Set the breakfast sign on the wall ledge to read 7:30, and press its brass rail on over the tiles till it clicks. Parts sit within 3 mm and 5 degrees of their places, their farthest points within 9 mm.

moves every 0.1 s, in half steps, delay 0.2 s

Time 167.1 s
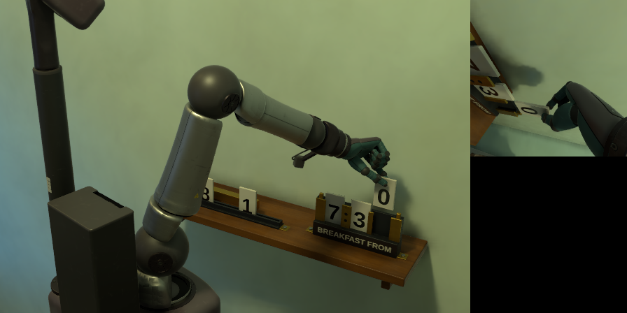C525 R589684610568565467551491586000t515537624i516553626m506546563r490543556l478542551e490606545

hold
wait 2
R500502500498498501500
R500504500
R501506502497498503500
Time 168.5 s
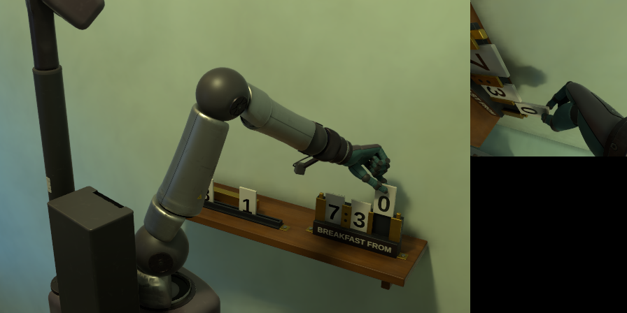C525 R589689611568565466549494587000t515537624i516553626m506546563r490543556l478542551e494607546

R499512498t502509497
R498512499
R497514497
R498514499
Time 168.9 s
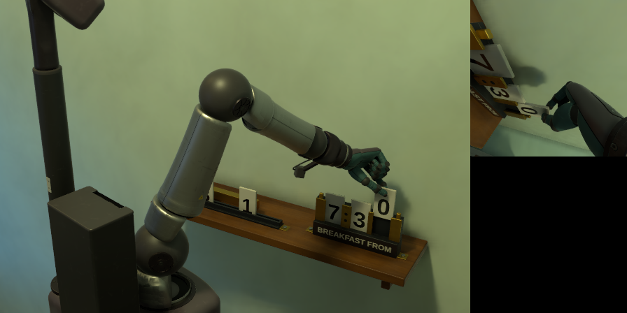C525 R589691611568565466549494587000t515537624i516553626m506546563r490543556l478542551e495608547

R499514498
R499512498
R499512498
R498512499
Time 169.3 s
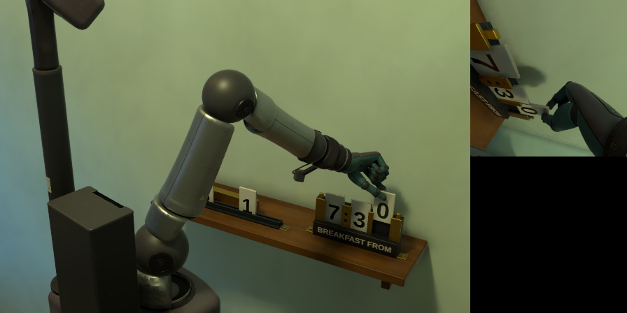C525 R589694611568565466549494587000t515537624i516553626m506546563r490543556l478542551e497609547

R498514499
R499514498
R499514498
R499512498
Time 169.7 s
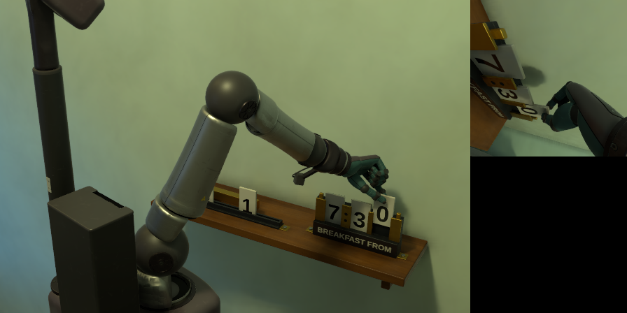C525 R589697611568565466549494587000t515537624i516553626m506546563r490543556l478542551e499609547

R498512499
R498512499
R498514499
R499514498
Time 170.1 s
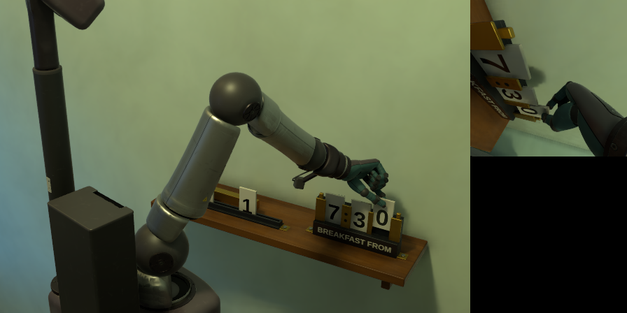C525 R589699611568565466549494587000t515537624i516553626m506546563r490543556l478542551e500610548

R499512498
R499512496
R497512497
R498514499
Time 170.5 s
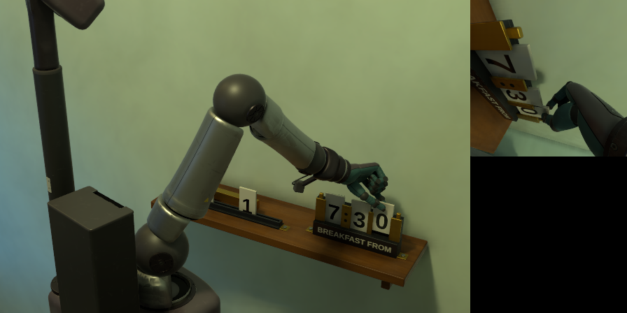C525 R589701611568565466549494587000t515537624i516553626m506546563r490543556l478542551e502611548

R499512498
R499508498
hold
hold
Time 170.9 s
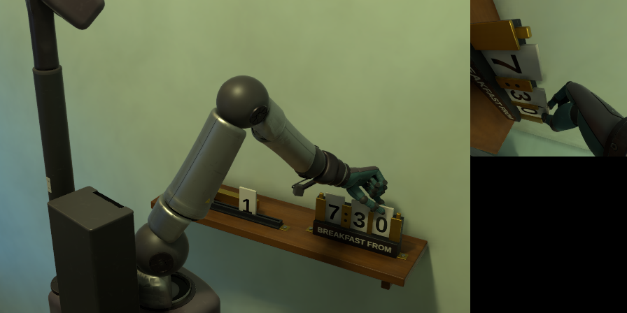C525 R589704611568565466549494587000t515537624i516553626m506546563r490543556l478542551e504612548

hold
Rt501506498i501494498
Rt500502499i500498499
Rt500499500i500501500
Rt500497500i499503500
Rt500495500i499505500
Rt500484500i498519499m500498504r500498503l501498502
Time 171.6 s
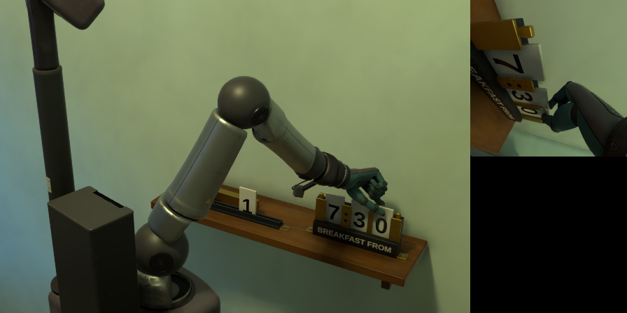C525 R589704611568565466549494587000t515536624i516554626m506546563r490543556l478542551e504612548

Rt500488500i499516499m500497505r500497504l500499503
Rt500493500i500510499m500499505r500499505l501498505
Ri500502500m500500503r500499503l500499504
Rm500500506l500500502
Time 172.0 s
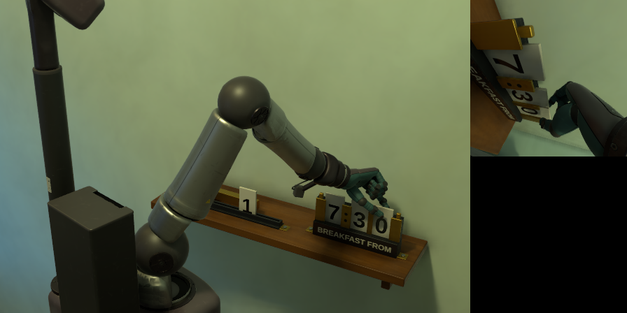C525 R589704611568565466549494587019t515523624i515571625m506543567r490541559l478541553e504612548

R498496499m500500506r500500502l500500502
R498482499r500500502e495496495
R494468502r500500502
R475456515r500500502l500500502
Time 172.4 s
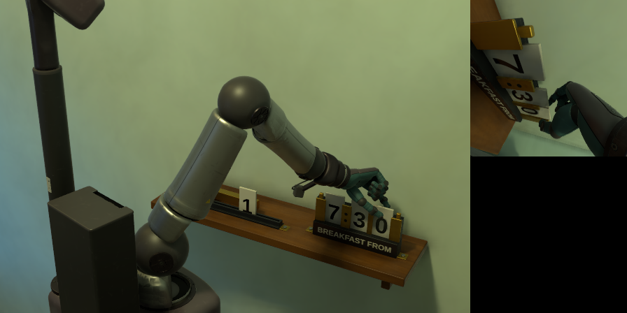C525 R589704611568565466549494587019t515523624i515572625m506543573r490541562l478540557e503612548

R449458533499500502500r500500502
R417470552r500500502
R398486566499502502500l501499501
R387496573
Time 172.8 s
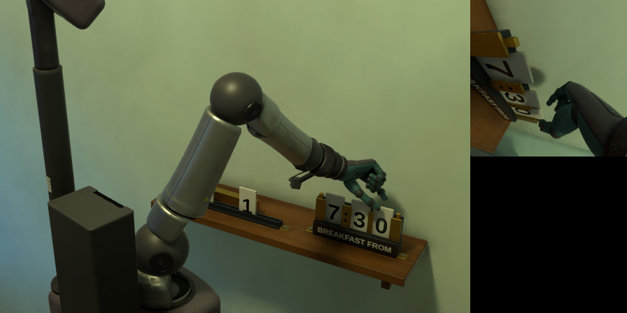C525 R584697615568565466549495587020t515523624i515572625m506543574r490540565l478540559e497609549

R384500576498502501500e492502531
R383500574499502502500
R383502574
R383500574499502502500
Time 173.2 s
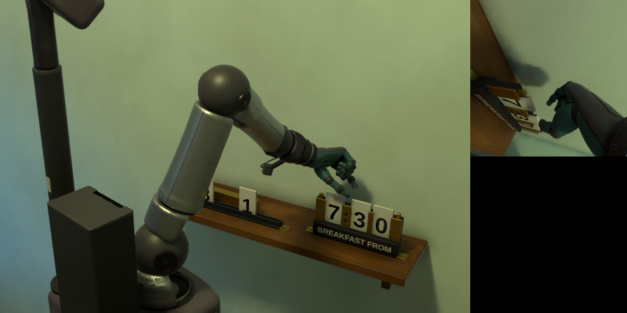C525 R568696626567566465550495587020t515523624i515572625m506543574r490540566l479539560e494608553

R383502574
R383502574497502503500
R385504573
R386504575
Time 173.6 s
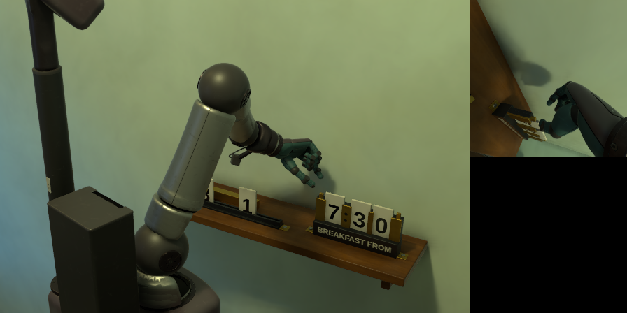C525 R545697640566566464551497586020t515523624i515572625m506543574r490540566l479539560e494610563

R385508573
R385512573e503538586
R385514573499502502500
R385516573
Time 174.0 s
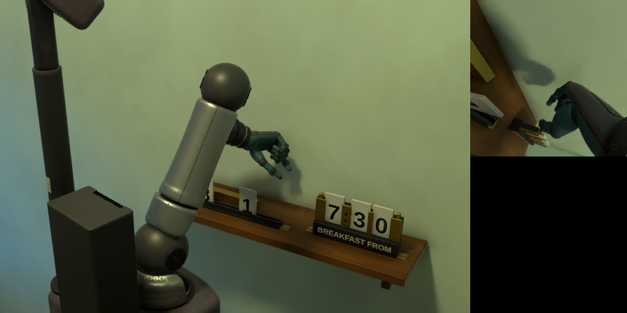C525 R526698653565566463551498586020t515523624i515572625m506543574r490540566l479539560e495615576

R385516573
R385518571
R390524568
R411542554
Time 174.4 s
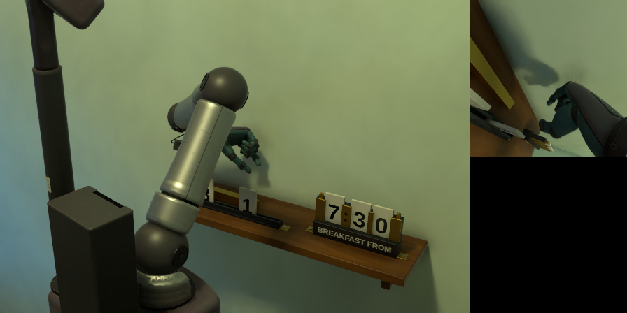C525 R506701666564567462552499585020t515523624i515572625m506543574r490540566l479539560e492623592

R438562538
R468576519500500500500
R488580508
R498570499
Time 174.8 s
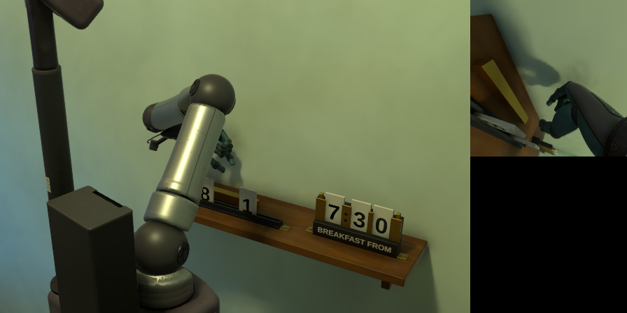C525 R492709676564567461552500585020t515523624i515572625m506543574r490540566l479539560e486632604

R499554496
R499532496
hold
hold
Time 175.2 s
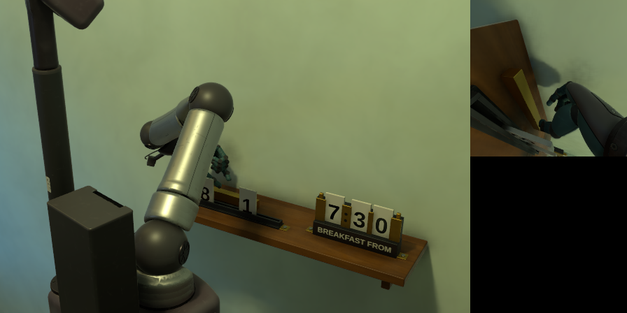C525 R491720676564567461552500585020t515523624i515572625m506543574r490540566l479539560e486637609

hold
hold
hold
R501510498
R501524498
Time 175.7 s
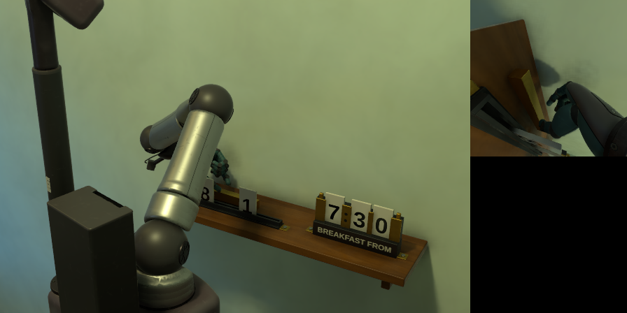C525 R491722676564567461552500585020t515523624i515572625m506543574r490540566l479539560e486637609

R501536498
R501536498
R501524498
hold
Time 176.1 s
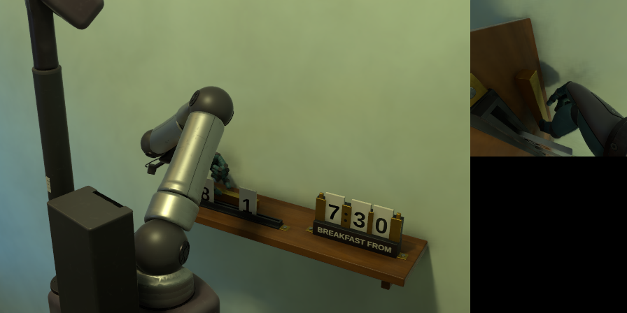C525 R491726676564567461552500585020t515523624i515572625m506543574r490540566l479539560e486639610

hold
hold
Rt500504500i500496500
hold
Rt500504500i500495500
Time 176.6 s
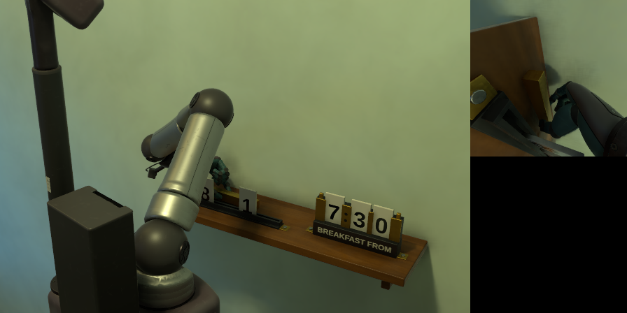C525 R491728677564567461552500585019t515523624i515571625m506543574r490540566l479539560e486640611

Rt500504500i500495500
Ri500495500
Rt500504500i500495500
Rt500504500i501495500
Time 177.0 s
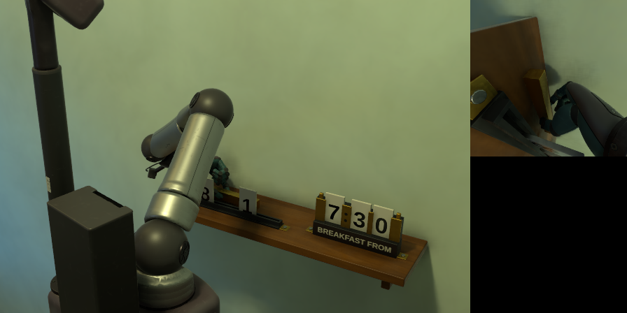C525 R491728677564567461552500585011t515528624i515565625m506543574r490540566l479539560e486640611

Rt500501499i500497499
Rt500507498i501492498m500500499r500500499l500501498
Rt501512496i502488496m500500497r500500497l501500497
R499496496t501514496i502487496l501500497
R499482496t501515496i502487496m500500497r500500497l501500497
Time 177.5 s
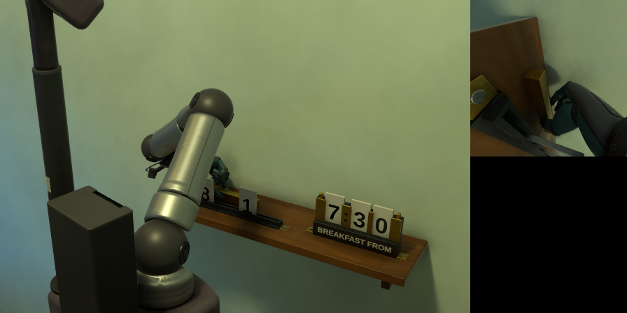C525 R491728677564567461552500585009t515529624i515562625m506544573r490540565l479539559e486640611

R499462496m500500497r500500497
R501432498m500500497r500500497l500500498
R501404498m500500497r500500497l500500498
R501380498
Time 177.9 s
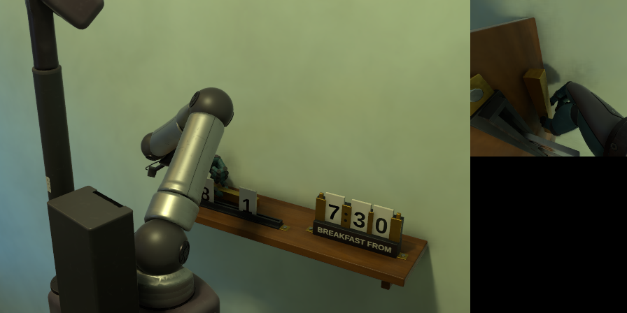C525 R491725676564567461552500585008t515530624i515562625m507544569r490540561l479539556e486638609

R504368493t501513496m500500497r500501497l500501498
R523374479
R548392464m500500497l500501498e522444430
R580428443
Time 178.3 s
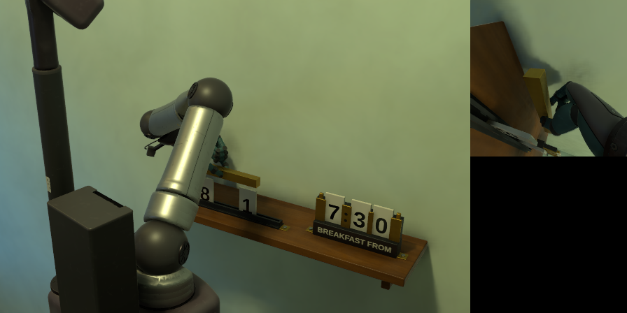C525 R491705676564567462552500586008t515530624i515562625m507544566r491540558l479540553e486628601

R599462429m500501498r499501499l500501499
R611486420
R613496419
R614498417i502486495r500502499l500501499
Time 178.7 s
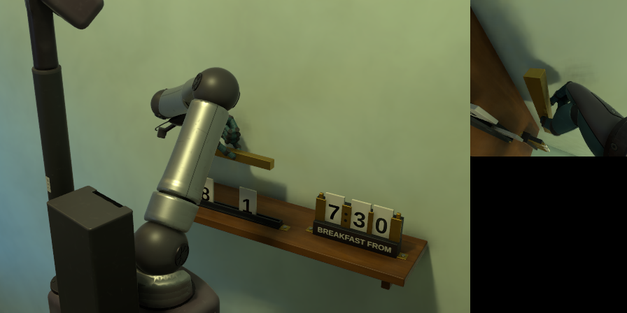C525 R502694669564567462552500586008t515530624i515562625m507544564r490541557l479541552e490621590

R615500419
R614498417
R614498417
R614498417500498500500
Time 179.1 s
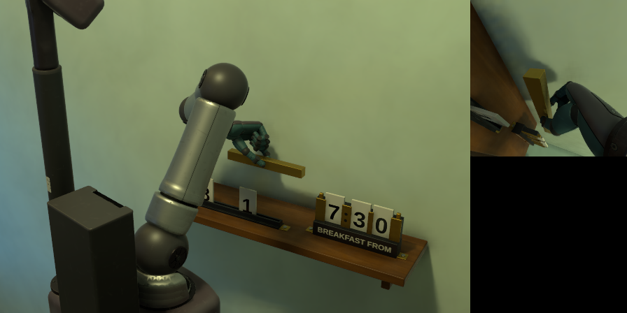C525 R524694654564567462552500586008t515530624i515562625m507545563r490543556l478542551e494613571

R615498419
R615498419
R615498419
R614498417e500492448
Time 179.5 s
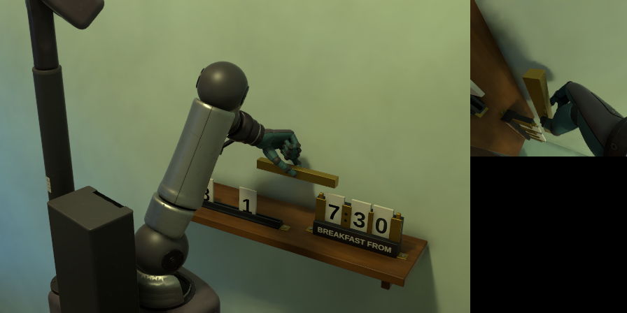C525 R544694640564567462551500586008t515530624i515562625m507545563r490543556l478542551e493609559

R612498417
R607498423
R595500430
R569508450
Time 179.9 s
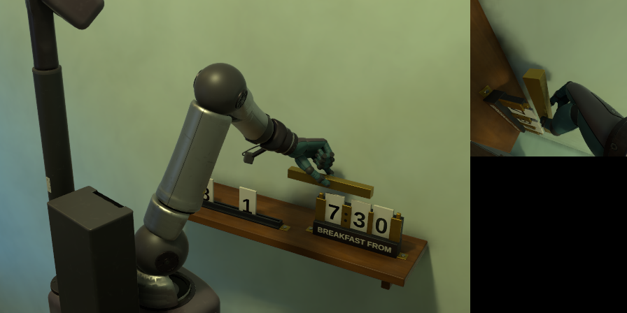C525 R561694628564567462551500586008t515530624i515562625m507545563r490543556l478542551e493608553

R543516467
R519514485500498500500
R506508492
hold
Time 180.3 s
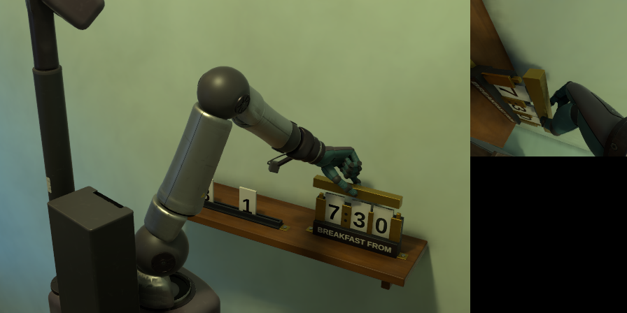C525 R574695619564567462551500586008t515530624i515562625m507545563r490543556l478542551e494608549

hold
Rt502514496i502487496
hold
R500500500
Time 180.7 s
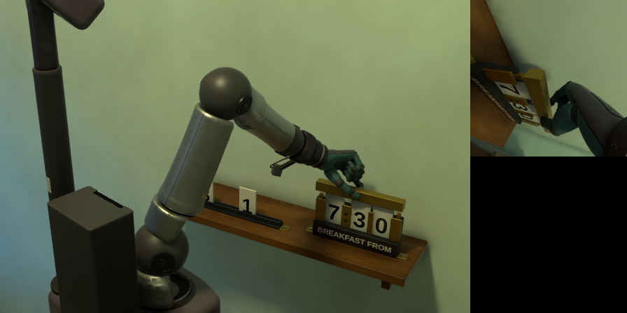C525 R575696618564567462550500586008t515530624i515562625m507545563r490543556l478542551e495608549

R502504501
R503508503
R502510501
R500510500
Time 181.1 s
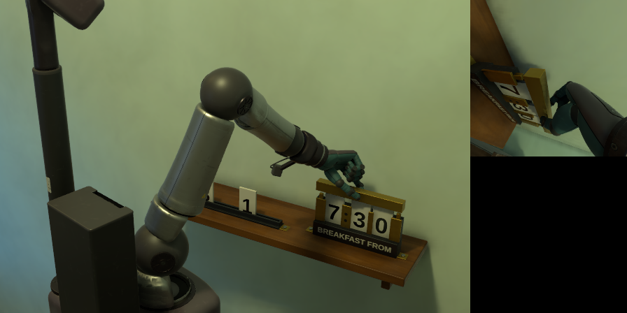C525 R576697619564567462551500586008t516530624i515562625m507545563r490543556l478542551e496608550

R499512498
R498512499
R499514498
R499512498
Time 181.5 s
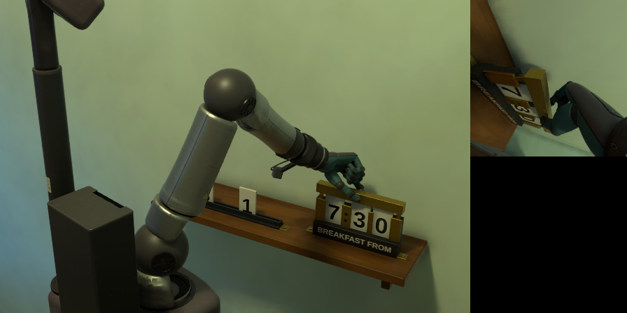C525 R576699619564567462551500586008t516530624i515562625m507545563r490543556l478542551e498609550

R499512496
R498512499
R498512499
R498510499
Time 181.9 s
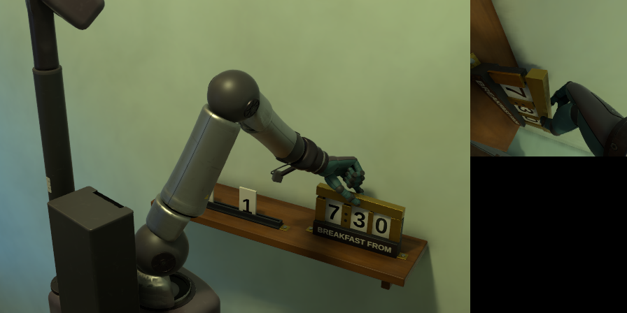C525 R576701619564567462550500586008t516530624i515562625m507545563r490543556l478542551e499610551

hold
hold
hold
Rt503517495i503484494l500500501
Rt504527490i505474489r500500501
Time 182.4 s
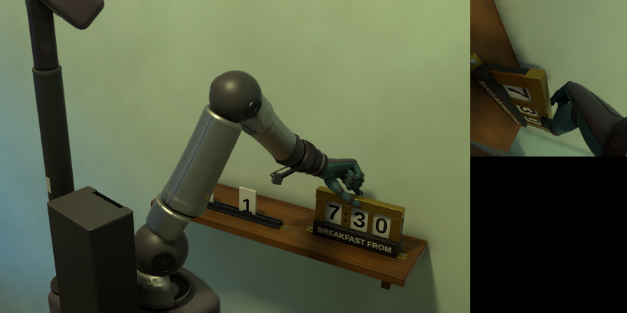C525 R576702619564567462551500586008t515530624i515562625m507545563r490543556l478542551e500610551

R499506498t505532487i506470486
R499510498t505533486
R499514498i506470486r500500499
R499514498l501500499
R499518498
R499520498
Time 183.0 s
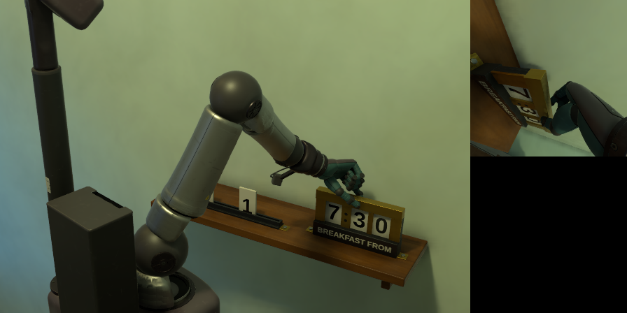C525 R576703619565566462551500586007t514531624i515561625m507545563r490543556l478542551e500611552

hold
hold
R501514498
Rt509532486
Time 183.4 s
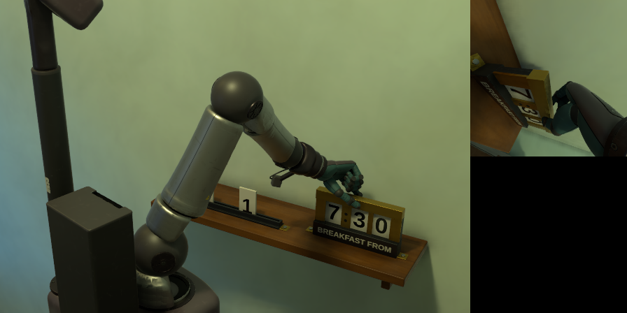C525 R576704619565566462551499586007t512531624i515561625m507545563r490543556l478542551e501611552

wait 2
R501504498
R501494498
hold
Rt509533486
R499496498
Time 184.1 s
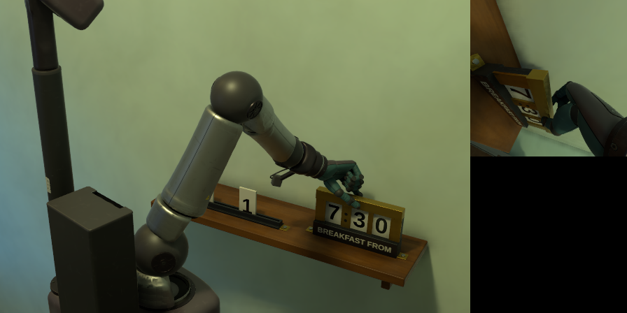C525 R576703619564567462551500586007t514531624i515561625m507545563r490543556l478542551e500611552

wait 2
Rt506526491i504477491
Rt502509498i501492498
Rt500499500i500501500
Rt500497500i500503500
Rt500496500i500505500
Rt500493500i500509500m500498503r500498504l500498504
